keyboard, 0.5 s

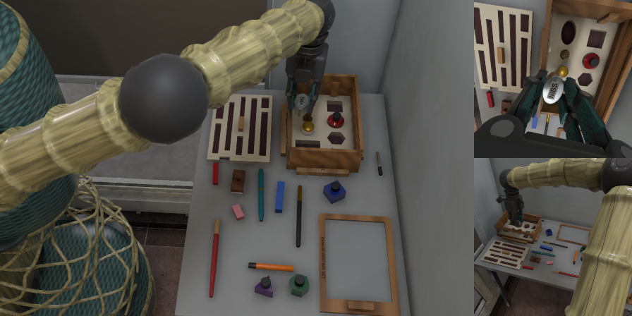R 134 936 908, -1 100 0, 97 1 -23, 30. Camera 1074, -1 78 62, 100 1 0

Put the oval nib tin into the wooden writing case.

> d26 f40 w84 q8 x30
